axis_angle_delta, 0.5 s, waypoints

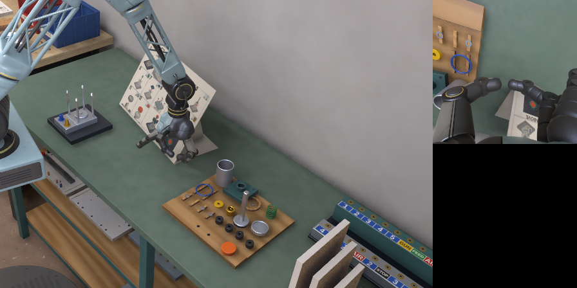R 593 -97 91, 1 -2 -100, -43 90 -2, 11, tips 0 -19 158, 30 124 157, 0 16 160, -30 124 157. Camera -98 -1224 1187, 48 63 -61, 84 -54 10

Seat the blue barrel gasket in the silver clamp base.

position: 3.9 -9.2 -2.3; rotation: 0.32 0.09 0.94 3.4; gripper: 5.4; thumb: 0.0 -2.3 0.6; index: 0.0 0.0 0.0; middle: 0.0 2.3 0.6; ring: 0.0 0.0 0.0
